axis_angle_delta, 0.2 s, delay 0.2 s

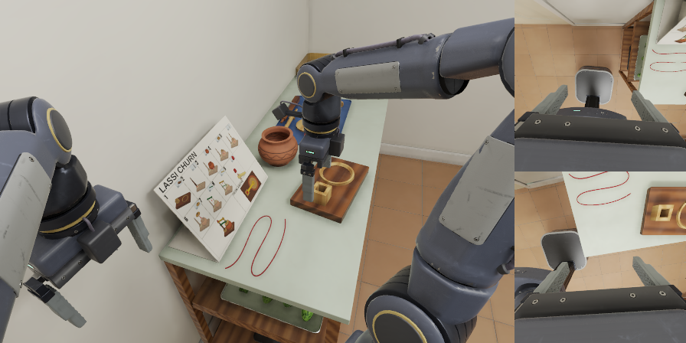R 279 -432 350, 0 0 -100, 0 -100 0, 110. L 443 -43 429, 0 0 -100, 0 -100 0, 110. Base. Camera 134 53 781, 41 -66 -63, -88 -46 -9

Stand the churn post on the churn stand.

right position: 0.0 0.0 0.0; rotation: -0.39 -0.90 -0.19 0.1
left position: 0.0 0.0 0.0
base: -7.1 -10.7 11.4
